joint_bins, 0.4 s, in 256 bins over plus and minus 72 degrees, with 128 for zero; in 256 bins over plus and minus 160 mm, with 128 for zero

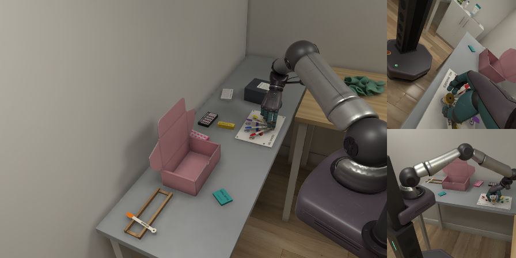R joints 29 77 -23 47 -142 -95 18, 506 -294 46, 0 0 -100, -36 93 0, 36, tips 15 21 125, 24 72 126, 6 72 125, -10 40 66, -21 39 60. Torso joints 716. Base. Camera -85 689 840, 60 -53 -59, -69 -72 -5

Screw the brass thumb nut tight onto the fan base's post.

128 128 128 128 128 128 128 63 128 133 128 128 123 128 128 124 128 128 128 128 128 128 128 128 128 128 128
